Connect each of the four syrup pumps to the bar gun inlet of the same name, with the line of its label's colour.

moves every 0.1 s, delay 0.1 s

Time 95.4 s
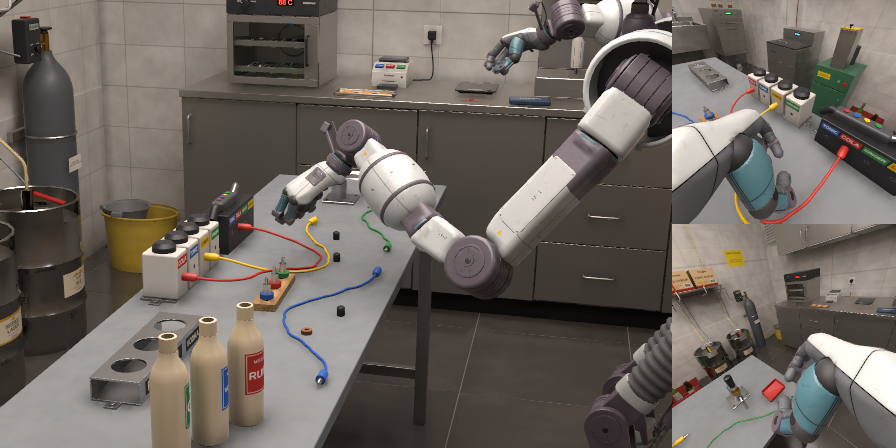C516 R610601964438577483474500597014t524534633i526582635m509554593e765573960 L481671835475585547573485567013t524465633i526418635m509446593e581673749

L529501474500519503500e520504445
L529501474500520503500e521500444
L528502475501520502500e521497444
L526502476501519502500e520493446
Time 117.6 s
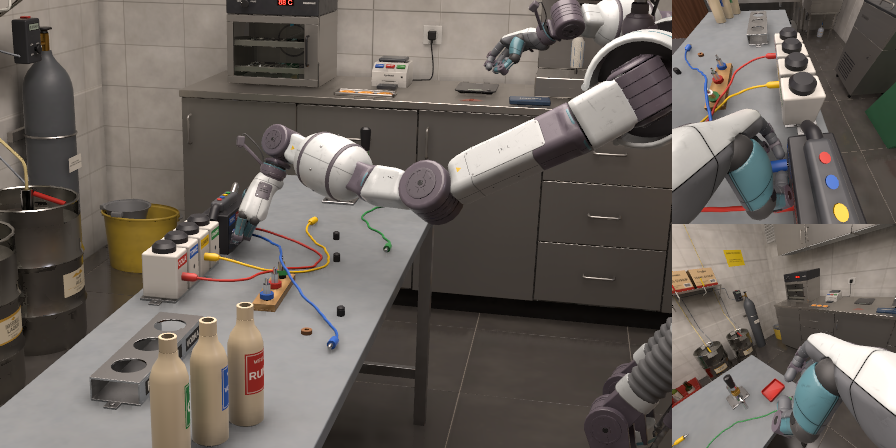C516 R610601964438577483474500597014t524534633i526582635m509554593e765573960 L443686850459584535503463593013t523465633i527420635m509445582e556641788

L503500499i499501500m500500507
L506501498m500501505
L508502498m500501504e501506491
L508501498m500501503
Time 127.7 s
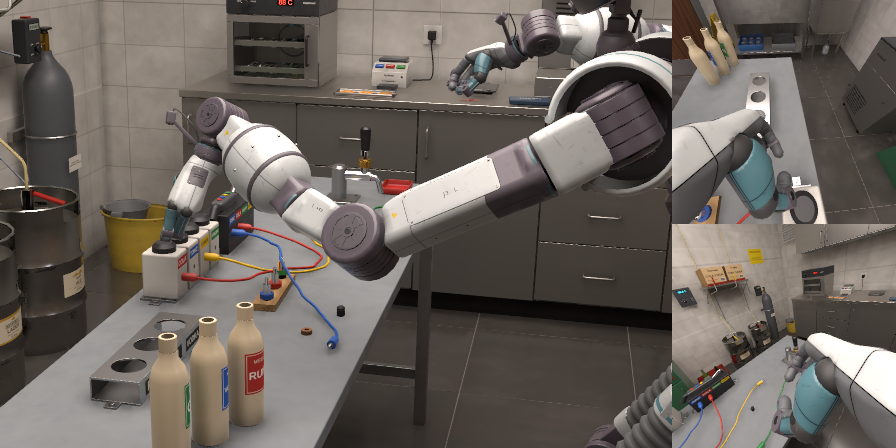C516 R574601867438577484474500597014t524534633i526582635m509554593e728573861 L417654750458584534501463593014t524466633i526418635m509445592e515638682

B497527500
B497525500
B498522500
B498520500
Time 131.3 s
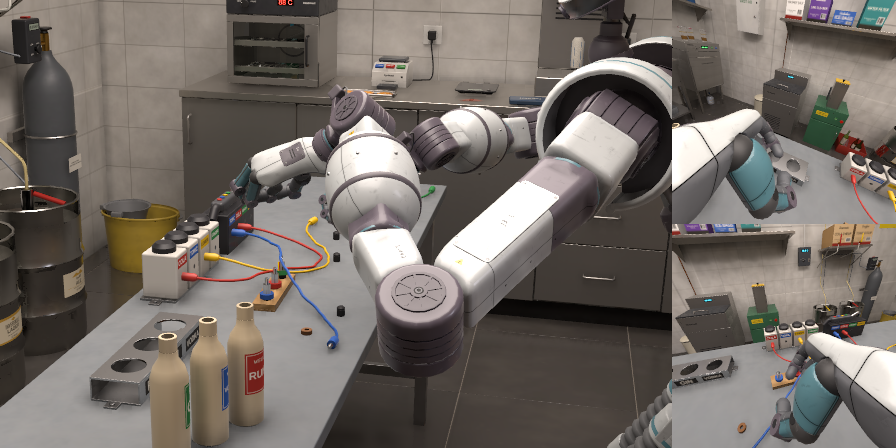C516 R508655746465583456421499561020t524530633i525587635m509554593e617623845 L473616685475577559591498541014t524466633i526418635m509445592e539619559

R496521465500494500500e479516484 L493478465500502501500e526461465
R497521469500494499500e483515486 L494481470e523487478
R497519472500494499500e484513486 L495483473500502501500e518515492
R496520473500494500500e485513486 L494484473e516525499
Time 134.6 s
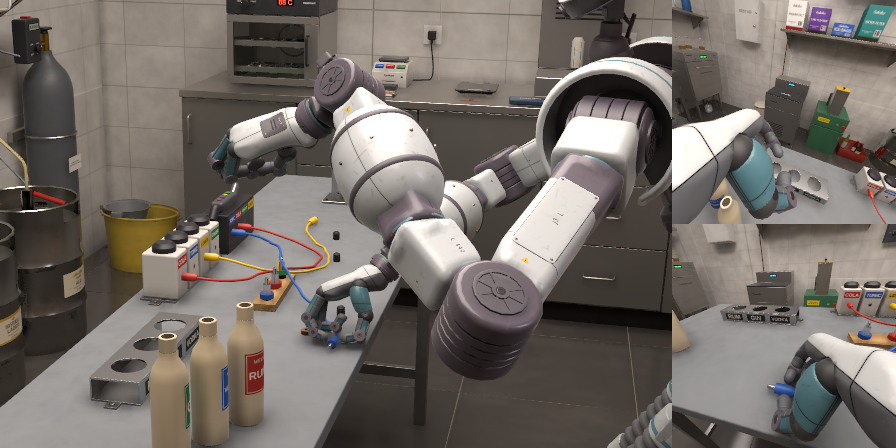C516 R506696708487584447403500524010t524536633i526578635m509554593e602641827 L469601660477577560593500537014t524466633i526418635m509445592e554619549

Rt500503500
Rt500499500
Rt500502498i501495498m500500499
Rt500501500i500499500m499500500
Rt500501500i500499500
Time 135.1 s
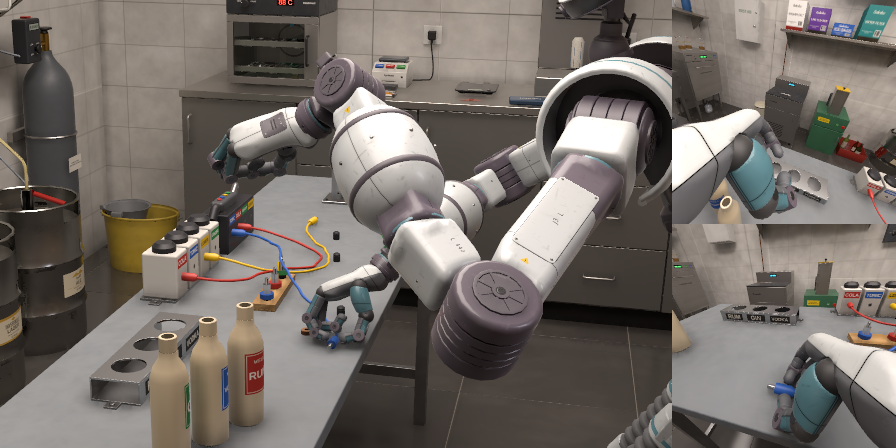C516 R506696708487584447403500524007t524537633i527575635m509554592e602641827 L469601660477577560593500537014t524466633i526418635m509445592e554619549

Rt500502501i500502501m500500501
hold
Rt500501500
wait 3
R500501500
R500503500
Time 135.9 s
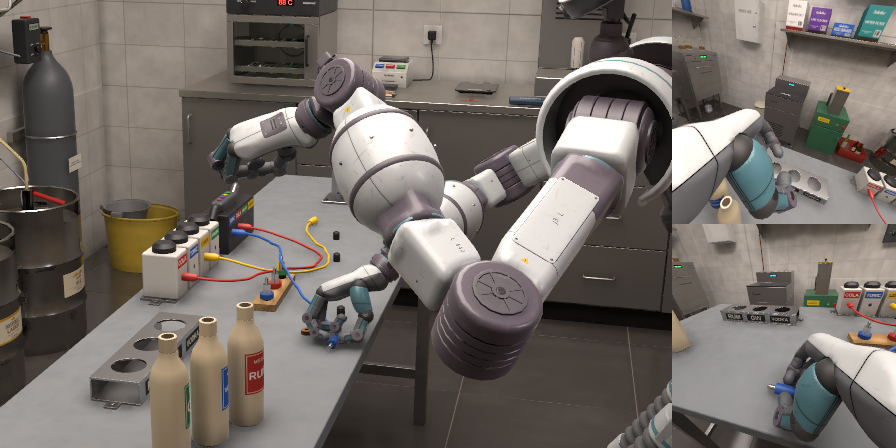C516 R506696708487584447403500524006t524539633i527577635m509554593e602641827 L469601660477577560593500537014t524466633i526418635m509445592e554619549

R500504500
R500504500
R500503500
R500502500
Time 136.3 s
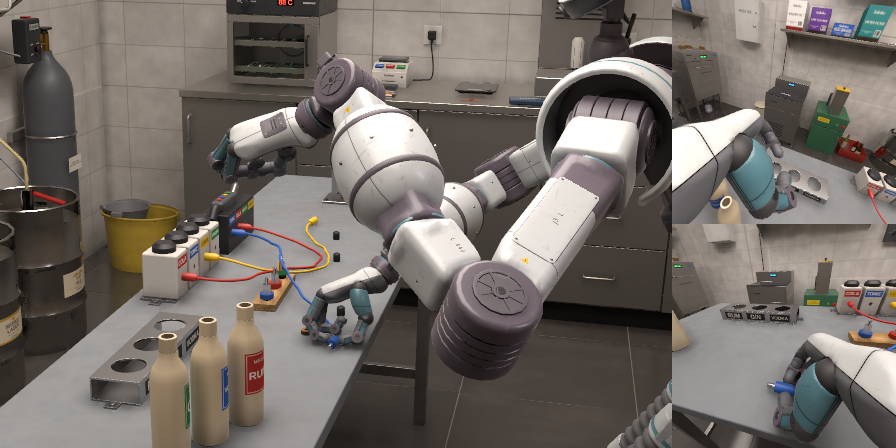C516 R506698708487584447403500524006t524539633i527577635m509554593e602642826 L469601660477577560593500537014t524466633i526418635m509445592e554619549

hold
hold
hold
R500501500499500500500t499503500i500497500
R500501500498500500500t499504500i500495500
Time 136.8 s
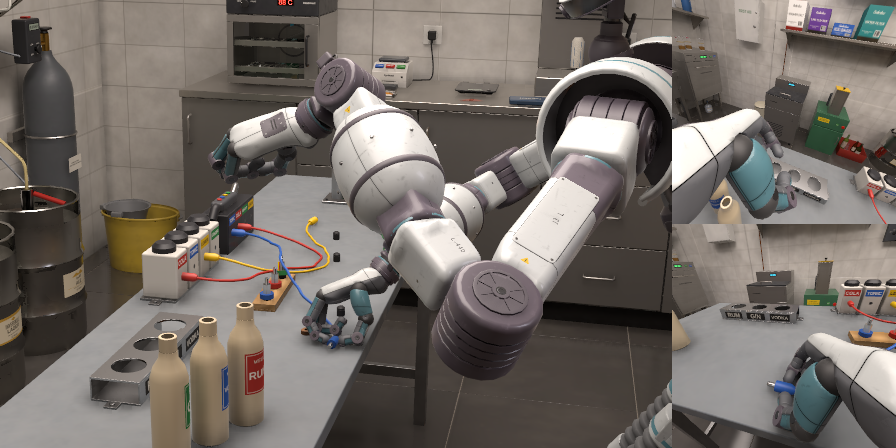C516 R506698708487584447403500524006t525539633i527577635m509554593e603642827 L469601660477577560593500537014t524466633i526418635m509445592e554619549

R499501500498500501500t500501501i500499500
Rt500507497i501493496m500500498
Rt502516493i503485492m500499496
R500501500t502522489i504479488
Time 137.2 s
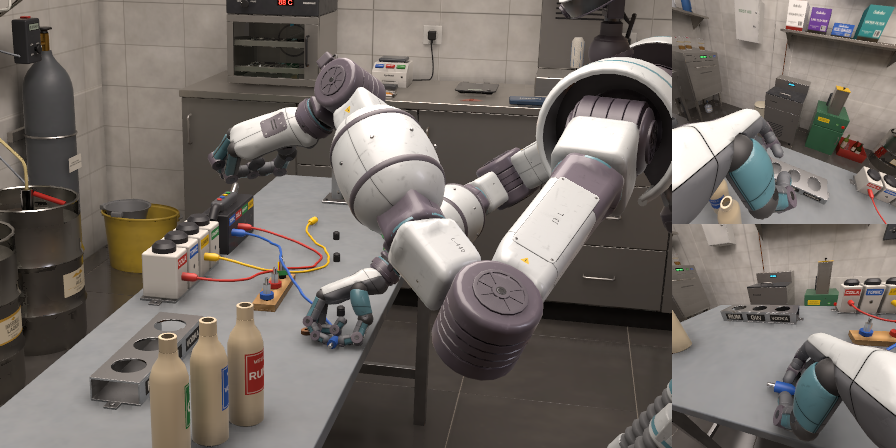C516 R506698708486583445403500524003t524541633i527574635m509554592e603643827 L469601660477577560593500537014t524466633i526418635m509445592e554619549

R500496500t502519491i503482491m500500496
R500491500i503483491m500500496
R500484500t503514493i501487493m500500496e495489504
R500479500t503510496i499491496m500500496
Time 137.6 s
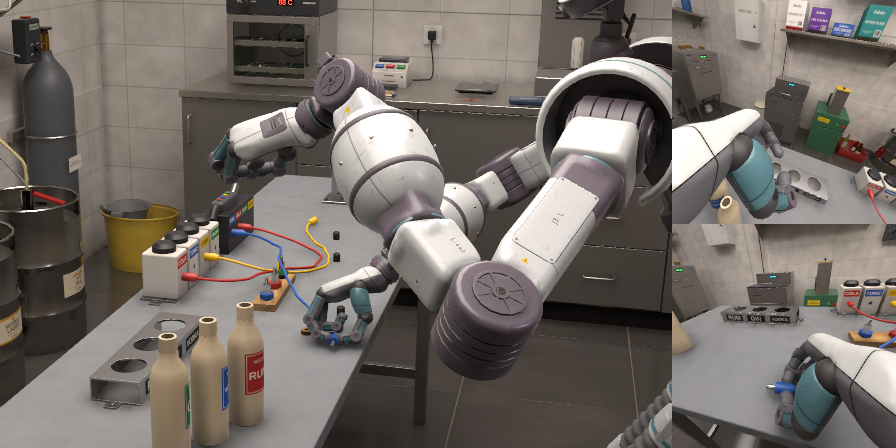C516 R506696708486583445403500524000t522542633i531572635m509554587e603641828 L469601660477577560593500537014t524466633i526418635m509445592e554619549

R500476500t503509496i497493497m500500496
R500478499m500500496
R500485499
Ri502492495m500501497
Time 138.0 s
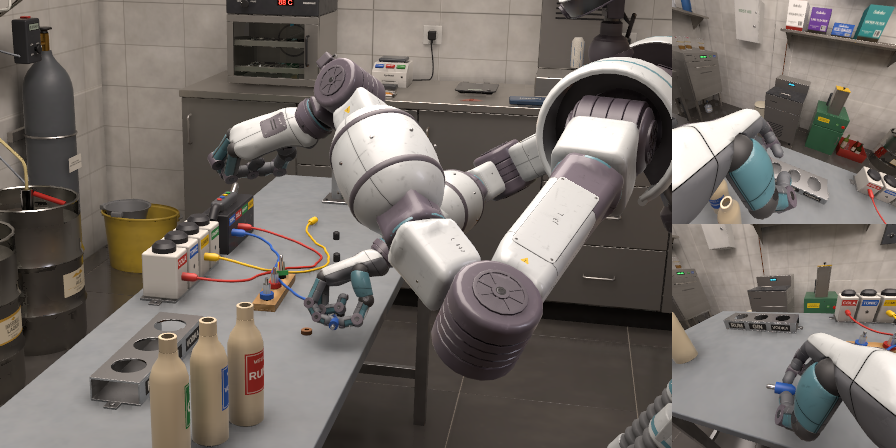C516 R505686708486583445403499524002t523542633i527573635m509554582e601637829 L469601660477577560593500537014t524466633i526418635m509445592e554619549

R500500500
hold
R500498502m500501499
R499491510
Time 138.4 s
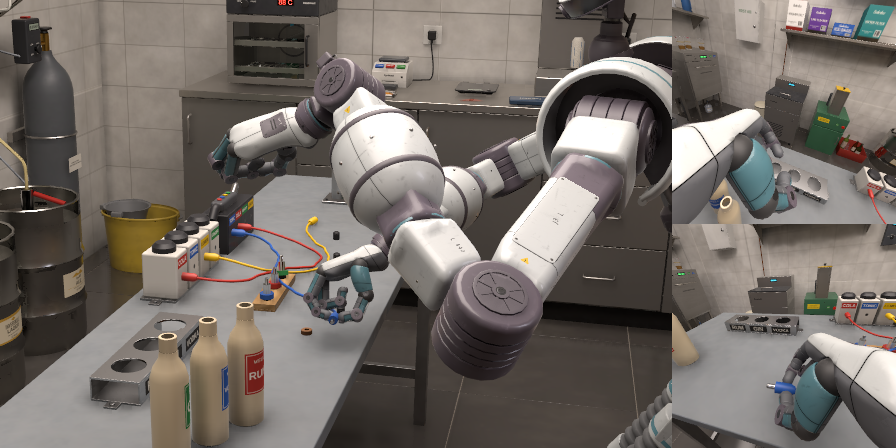C516 R506686708486583445403500524002t523542633i527573634m509555580e601637829 L469601660477577560593500537014t524466633i526418635m509445592e554619549

R497481519e503480514
R495471529500501500500t502510495i501490496e506470521
R494465537
R494462540500501499500
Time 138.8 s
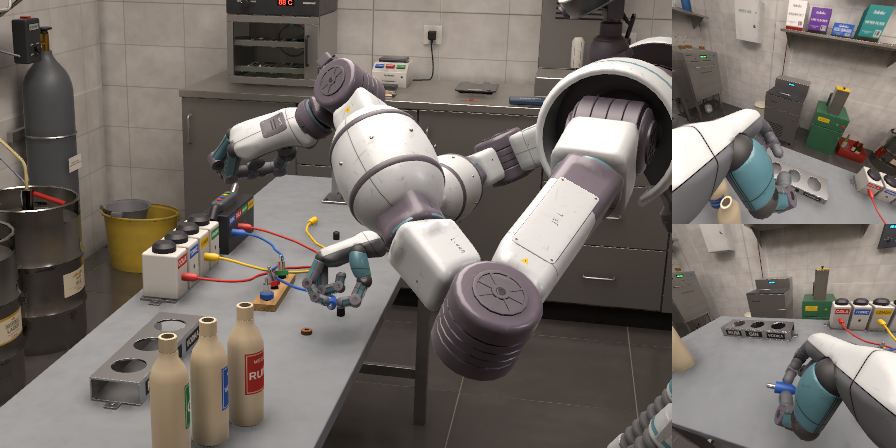C516 R504677717485583445403500525003t523542633i527573635m509556579e604626837 L469601660477577560593500536014t524466633i526418635m509445592e554620549

R494461540500501499500t501511495
R494461539500501500500t501510496i502492496e516464521
R493462539500501500500t501512495i502490495e516464519
R493462539t501509496i501491496e517466517
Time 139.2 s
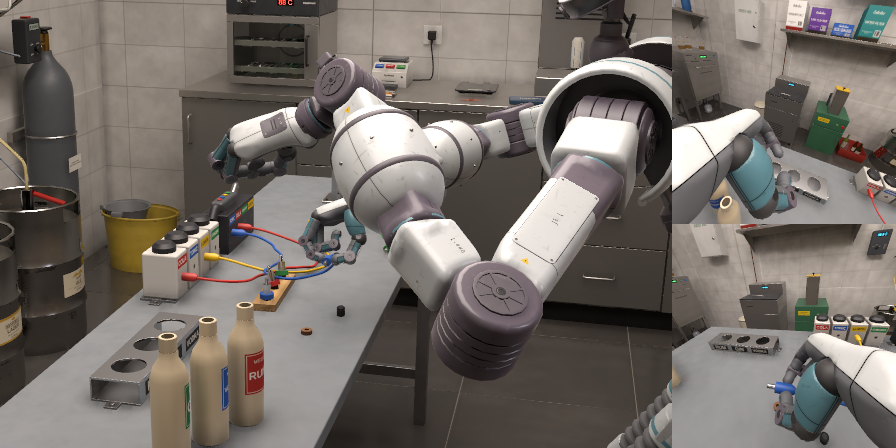C516 R501660734485582446404500527003t523542633i527573635m509556579e611611846 L469601660477577560593500536014t524466633i526418635m509445592e554620549

R494462540500501499500e517468515
R493462540500502500500i502491496e518469514
R492463540500502500500
R490466541500504500500
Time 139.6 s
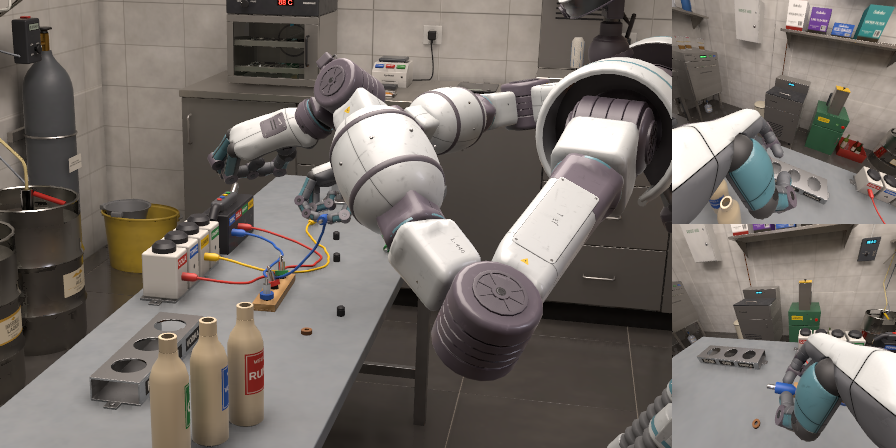C516 R498644751484582446404500529003t522542633i527573635m509556579e618599852 L469601660477577560593500536014t524466633i526418635m509445592e554620549

R488470541500507499500
R487476538500512499500
R486480535500516499500e502488502
R486487531500518498500t501510495i501490495
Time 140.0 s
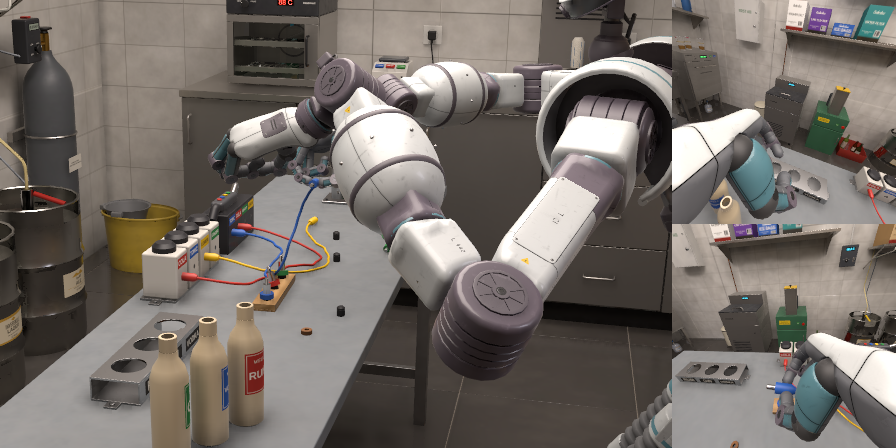C516 R492632768478583448409501541003t522542633i528573635m509556579e622593854 L469601660477577560593500537014t524466633i526418635m509445592e554620549

R485490528501519498500t502513494i502488494 L500500500
R484495526501520499500t502515493i502487493
R483498523501520499500t503517492i503485492
R483501520500519499500t504519490i503483490e483499494
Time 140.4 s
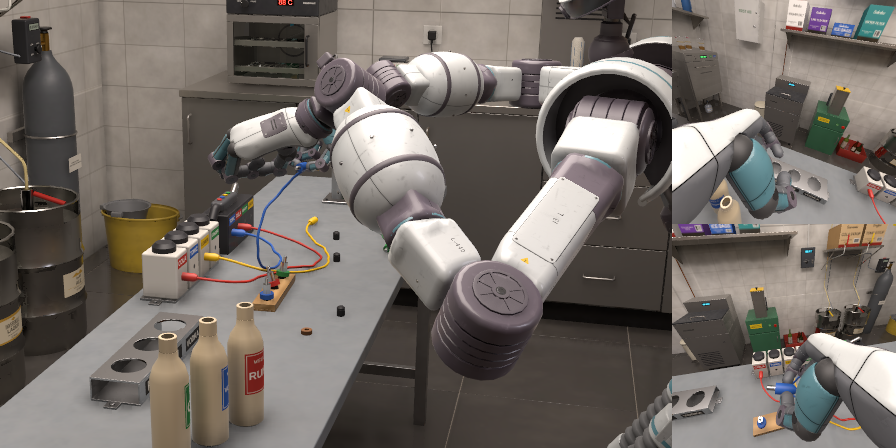C516 R485628780466583456424503565002t521542633i528573635m509556579e618592853 L469601660477577560593500537014t524466633i526418635m509445592e554619549

R482505518500519498500t505520489i503481489e479499492
R478509516501519498500i503482489e473502489
R474514514501520499500e469506486
R470521510501520499500e464509482
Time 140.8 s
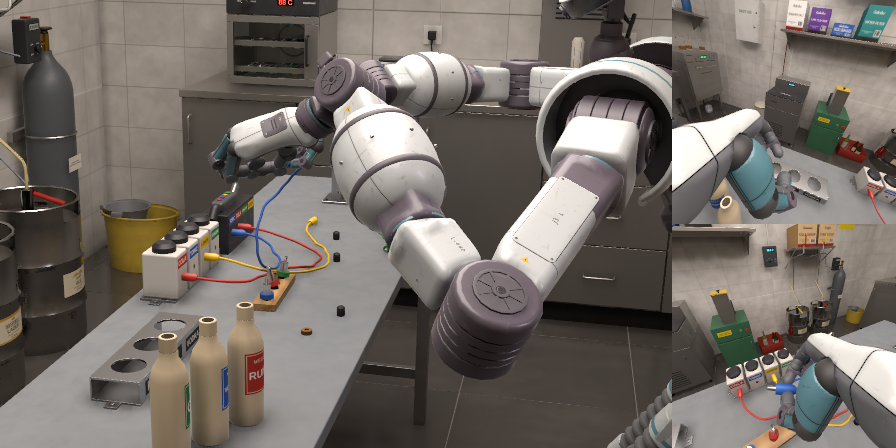C516 R477631788458584466445505583002t520542633i527572634m509556579e608592849 L469601660477577560593500537014t524466633i526418635m509445592e554619549

R468527506501519499500e460512478
R467533502501519498500e457516473
R468536498501520498500e456518469
R469536495501520499500e456518466
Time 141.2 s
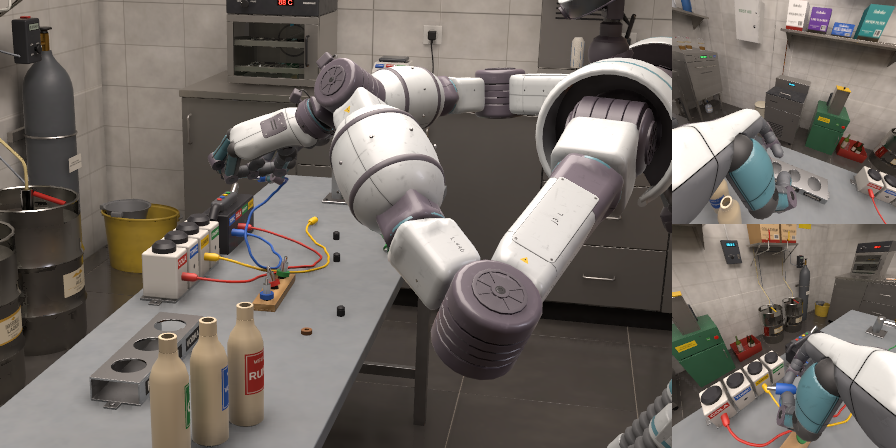C516 R463642792452585479470506595001t520542633i527572634m509556579e591598838 L469601660477577560593500537014t524466633i526418635m509445592e553619549

R471538493501520499500e458520464
R473539491501520499500e460520461
R475539489501519499500e461520457
R476540487501519499500e463521454
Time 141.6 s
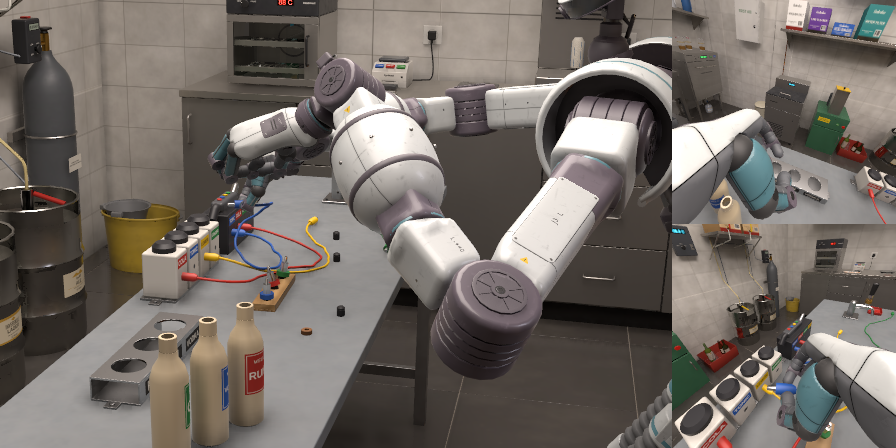C516 R451657790450586494498506600001t520542633i527572634m509556579e575606822 L469601660477577560593500537014t524466633i526418635m509445592e553619549

R478540487500519499500e463521451
R482537488500519499500e468520452
R485532490501517499500e474516455
R488531492501510499500e482514465
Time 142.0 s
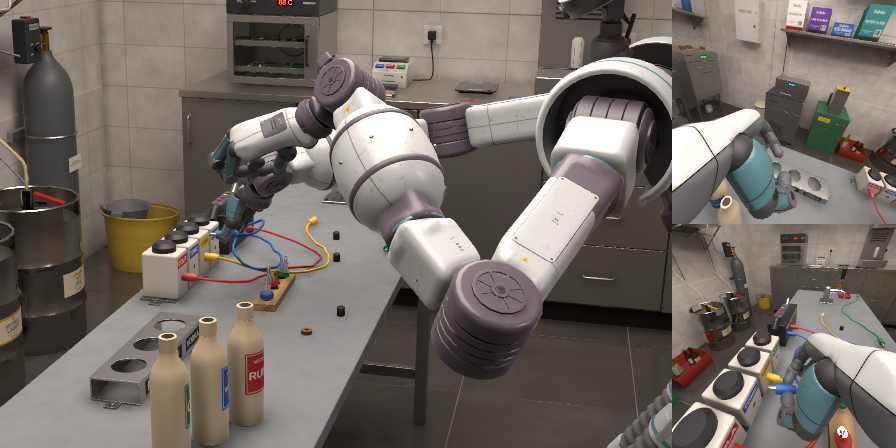C516 R443673786452587507525506597001t520542633i527572634m509556579e562614803 L469601660477577560593500537014t524466633i526418635m509445592e553619549

R491531495e490514477
R493531499e496514484
R495528500e498512488
R497516500t504518491i503484491m500500499
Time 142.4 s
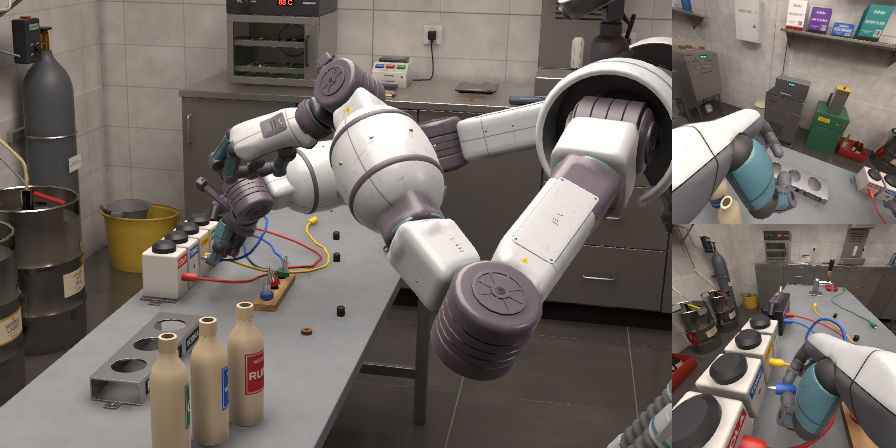C516 R439686784453588510531505595001t520542633i527572634m509556579e559619794 L469601660477577560593500537014t524466633i526418635m509445592e554619549

hold
Rt504514493i503487493m500501498
Rt503510496i502491496
Rt503509496i501492496
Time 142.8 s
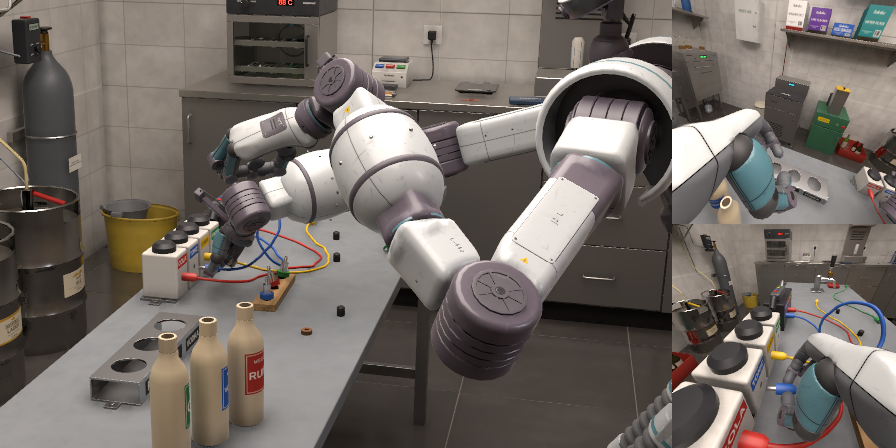C516 R439688784453588510531505595002t520542633i528572634m509556577e559620794 L469601660477577560593500537014t524466633i526418635m509445592e554619549

R500501500m500500501
hold
hold
hold
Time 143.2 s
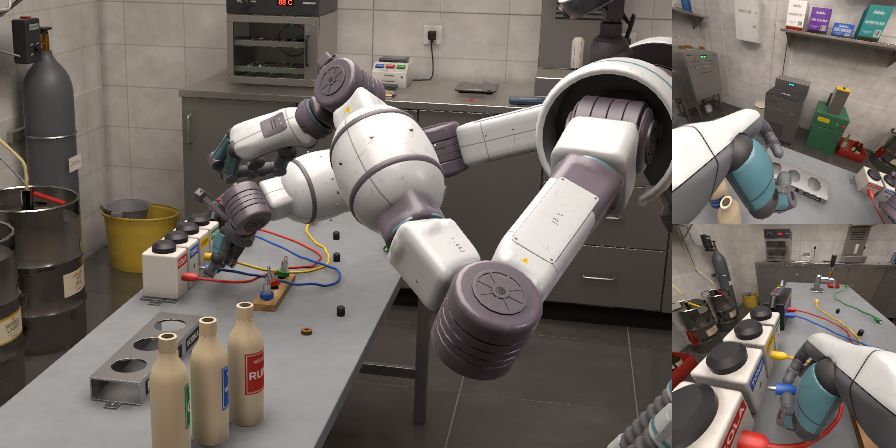C516 R439688784453587510531505595003t521542633i527573634m509557578e559620794 L469601660477577560593500537014t524466633i526418635m509445592e554619549

hold
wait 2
R497498500500504499500
R494497501499507498500
Rt503511495i502491496
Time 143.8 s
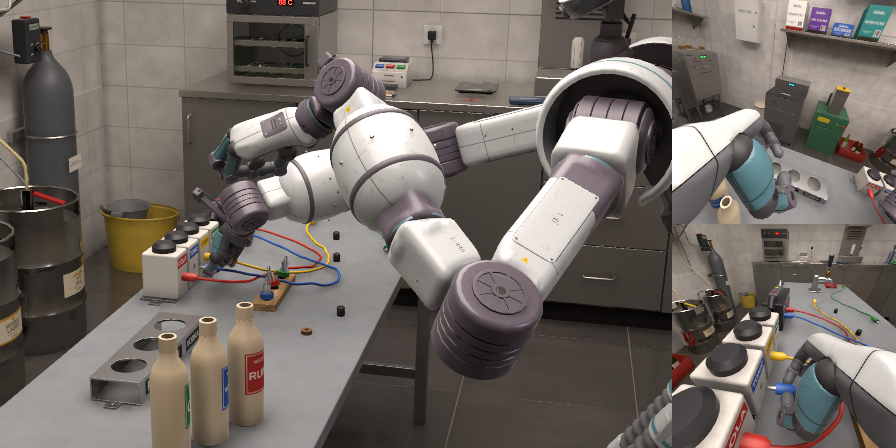C516 R438688784454588512535506593003t521542633i527573634m509557578e557619790 L469601660477577560593500537014t524466633i526418635m509445592e554619549

Rt502511495
Rt502510495
Ri501492496m500499500
R500500500
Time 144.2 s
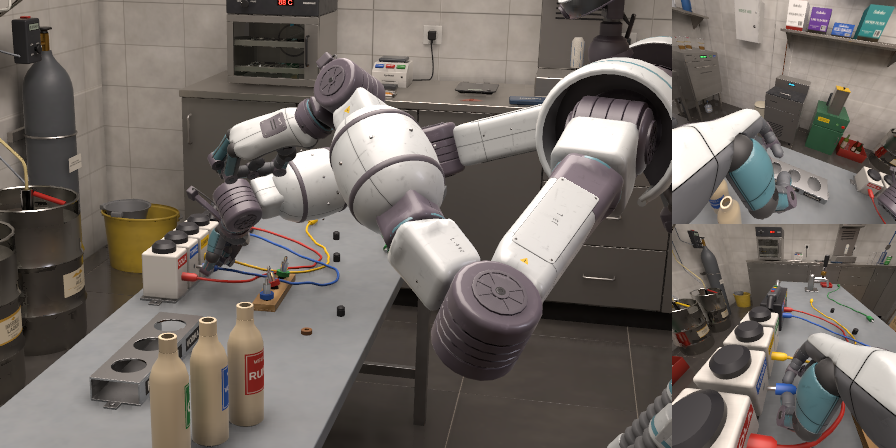C516 R437688785455588512537506593003t520542633i528573635m509556578e557619789 L469601660477577560593500537014t524466633i526418635m509445592e554619549

hold
hold
hold
R500500501
R499500502
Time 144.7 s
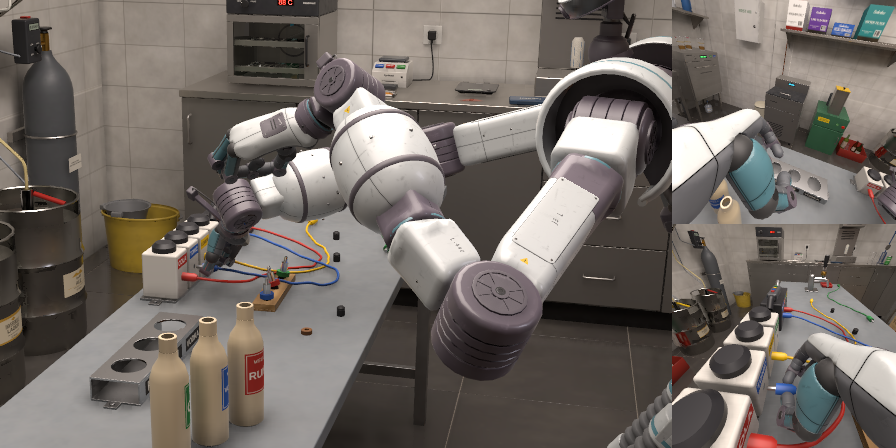C516 R437688784455588513537505593002t520542633i527573634m509556578e557619789 L469601660477577560593500537014t524466633i526418635m509445592e554619549

hold
R498500500
R497500500
R495500501
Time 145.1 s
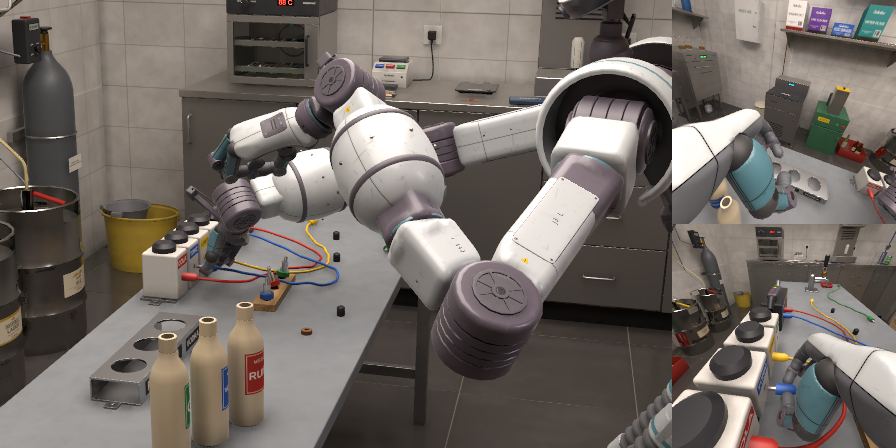C516 R437688785455588512537506593002t520542633i527573634m509556578e556619788 L469601660477577560593500537014t524466633i526418635m509445592e554619549

R495500502
R495500501
R497500500
Ri502491496
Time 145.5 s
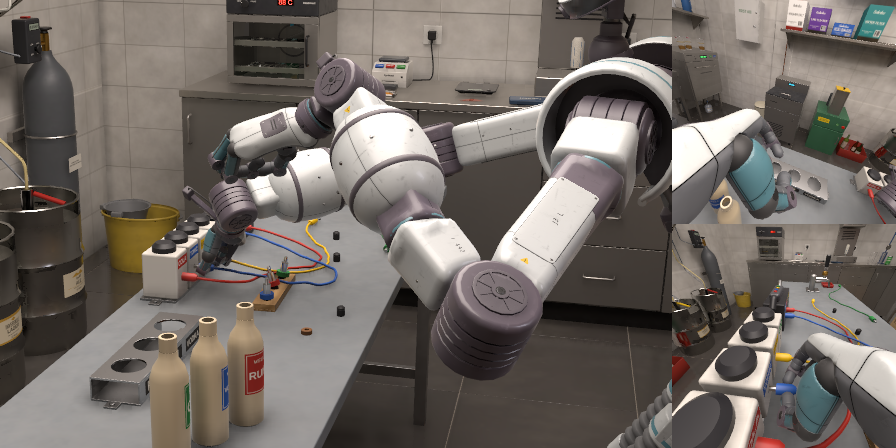C516 R435688785455588512537506593002t520542633i527573634m509556578e555619786 L469601660477577560593500537014t524466633i526418635m509445592e554619549

Rt503512494i502489494
Rt503515493i502487493
Rt504519490i503483490m500500501
R497500500500502499500t506524486i505478486
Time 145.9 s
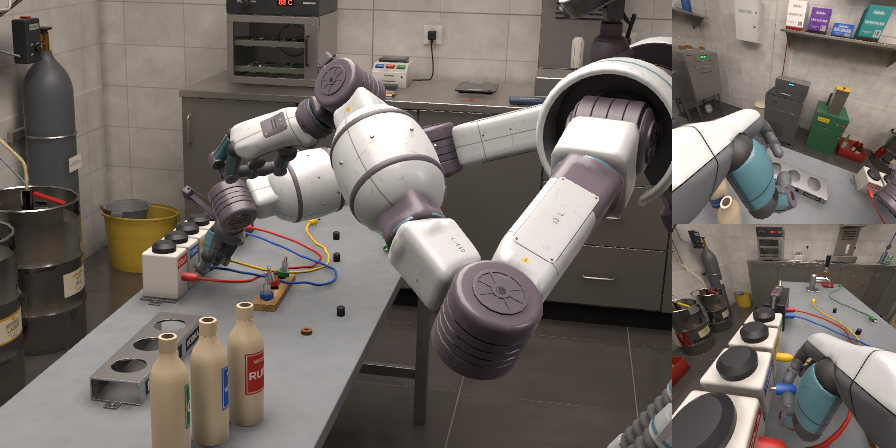C516 R435688785455588512537506593002t520542632i527573634m509556578e555619787 L469601660477577560593500537014t524466633i526418635m509445592e554619549

R496500499500503499500t506526485i505476485
R494499499500502499500t507527485
R492499500500502499500i505475485
R491499500500502500500
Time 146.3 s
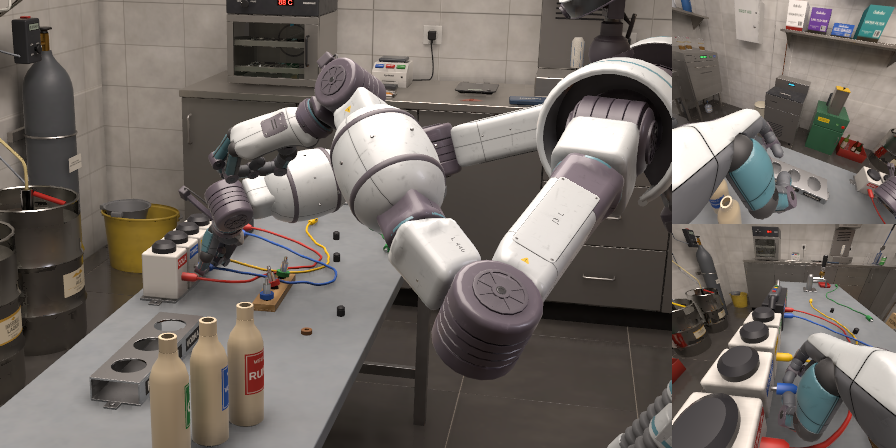C516 R433688785456589514540505592001t519543632i527573634m509556579e553618782 L469601660477577560593500537014t524466633i526418635m509445592e554619549

R492499500500502500500
R490500501500502500500
R489500501500502500500t510526485
hold
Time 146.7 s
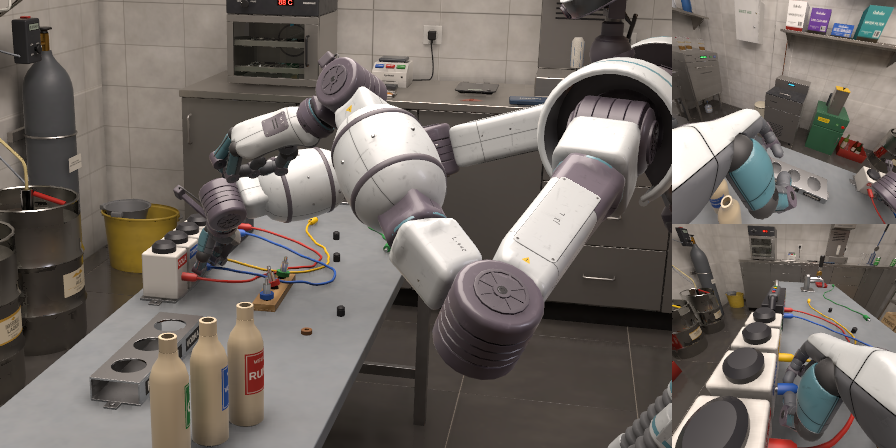C516 R432688786457589515543505590000t517544632i527573635m509556579e551618777 L470601660476577560593500537014t524466633i526418635m509445592e554619549

hold
R494500500
hold
hold
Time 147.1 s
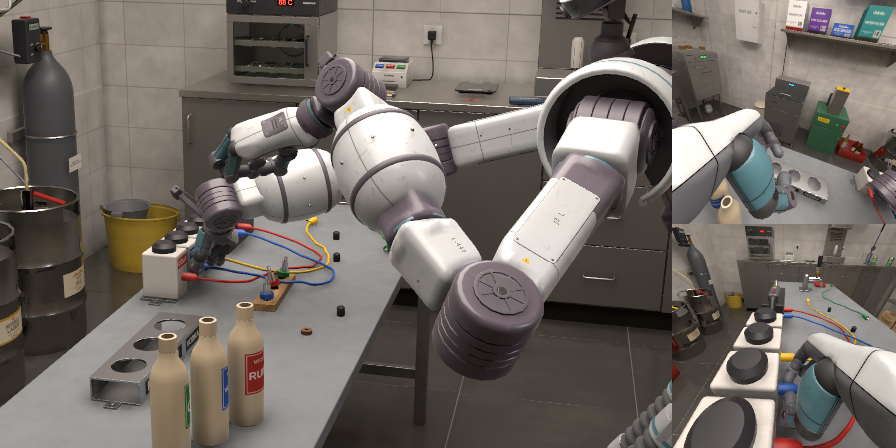C516 R431688786457589516544505590000t517544632i527573635m509556579e551618776 L470601660477577560593500537014t524466633i526418635m509445592e554619549

hold
R496500500
R498500500500500500500
R499500500
R501500500
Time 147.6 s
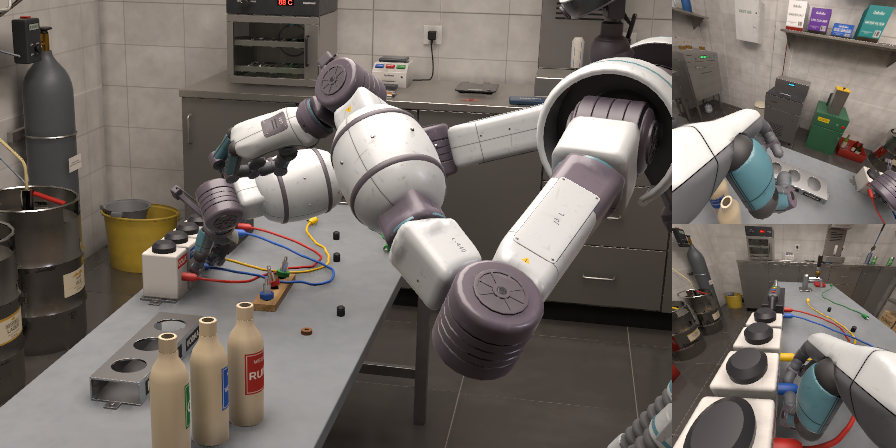C516 R431688786457589516544505590000t517544632i527573635m509556579e551618777 L469601660477577560593500537014t524466633i526418635m509445592e554619549

hold
hold
Rt509523487i504478487m500500499
Rt508519490i503482490m500501497
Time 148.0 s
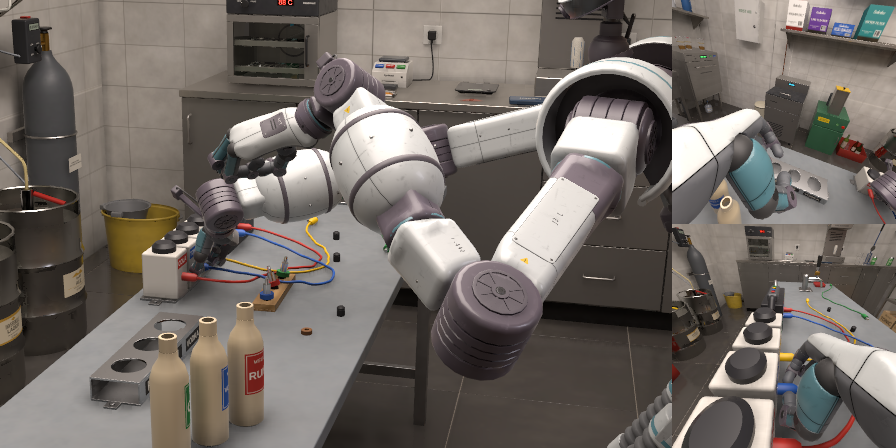C516 R432688785457589516544505590000t518544632i527573635m509556579e551618777 L469601660477577560593500537014t524466633i526418635m509445592e554619549

Rt506513494i502487494
Rt502505498i500495498m500500501
Rt499500500i499500500
hold
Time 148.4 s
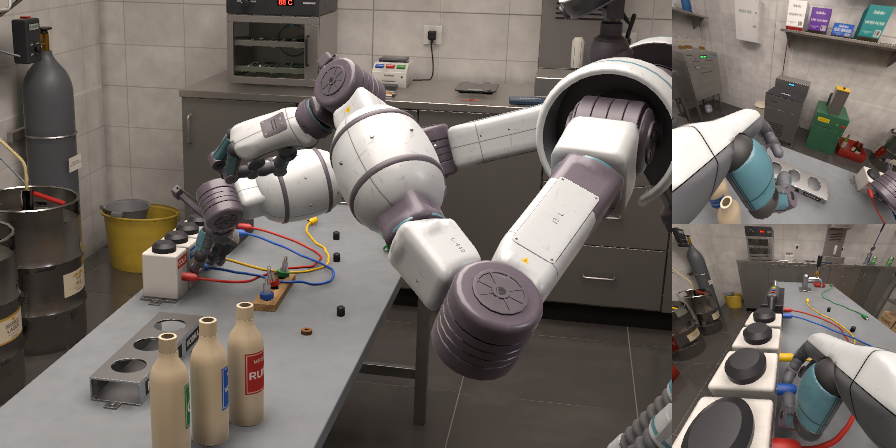C516 R432688786457589516544505590002t518542633i527573635m509556578e552618777 L469601660477577560593500537014t524466633i526418635m509445592e554619549

Rt500500499i500500499
Rt501500499i500500499
Rt501497499i500503499
Rt503493500i499507500m500499504
Rt505491501i498509500m500498509
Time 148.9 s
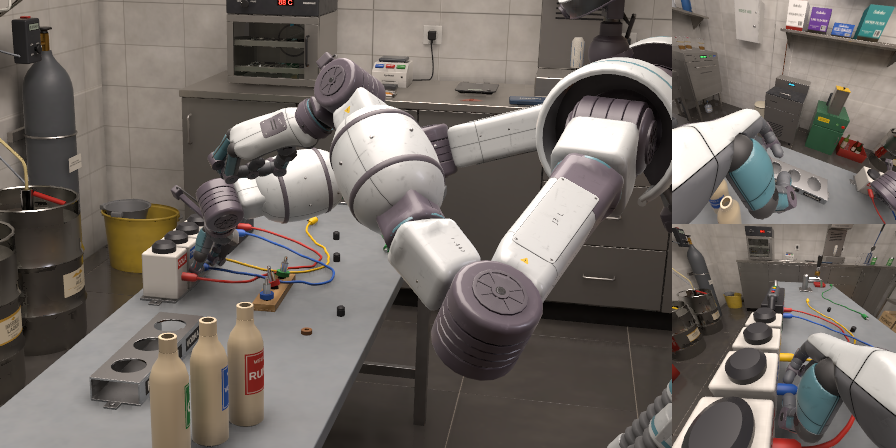C516 R432688786457589516544505590006t518540632i527576634m509556579e552618777 L469601660477577560593500537014t524466633i526418635m509445592e554619549

Rt505495501i499506501m500498509
R500499500i499502501m500500509
R502491500
R504481500t501501500i500499500m500501504
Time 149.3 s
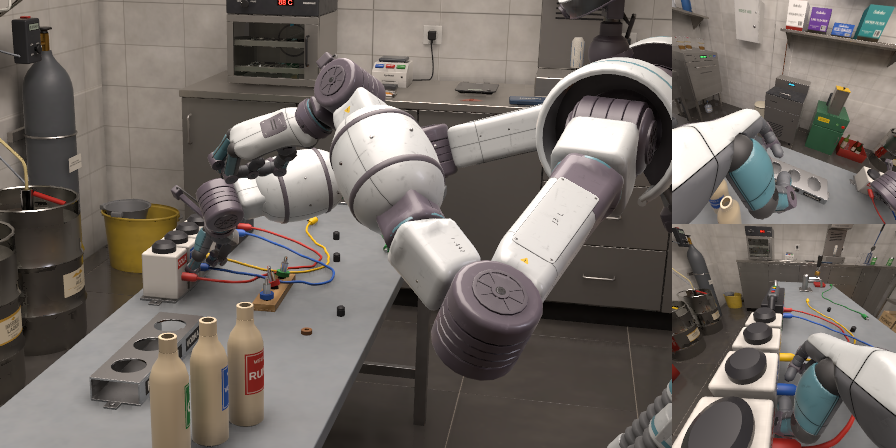C516 R432688785457589516544505590015t523534633i526583635m509554590e552617778 L469601660477577560593500537014t524466633i526418635m509445592e554619549

R507472501m500500502e504486521
R512469503500499500500
R519475510499494500500
R525485517499488500500
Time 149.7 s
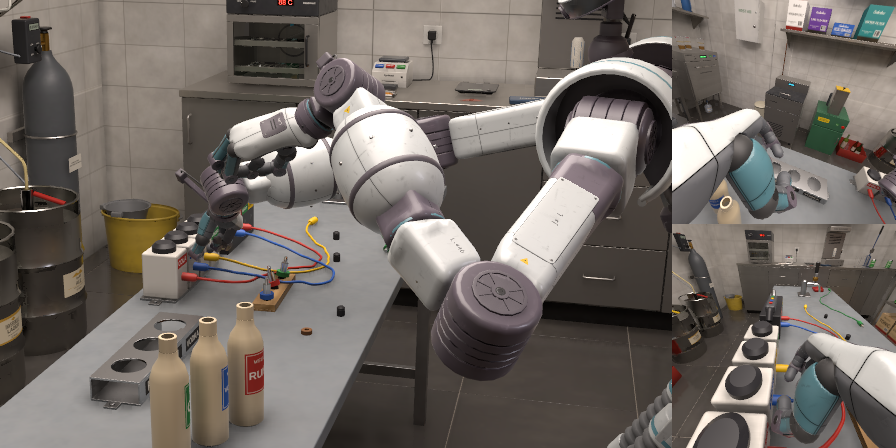C516 R436676786456589516542505590014t524534633i526582635m509554593e556613791 L469601660477577560593500536014t524466633i526418635m509445592e554620549

R533492526500484501500e540499566
R538495530500482501500e548497569
R541497533499482501500e555496567
R543498533499482501500e558496561
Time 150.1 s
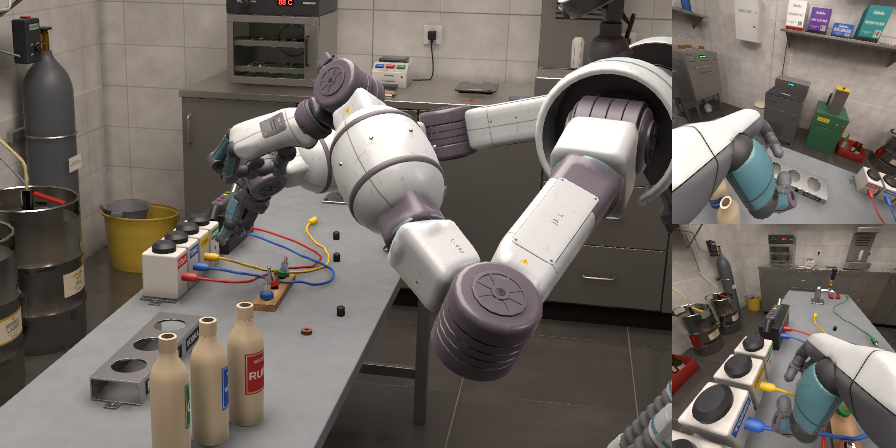C516 R449672797453588505521505598014t524534633i526582635m509554593e574612819 L469601660477577560593500536014t524466633i526418635m509445592e554620549

R542498533499482501500e560494555
R540499531499482501500e559493548
R536500529500481501500e558493541
R533499528500481501500e557492535
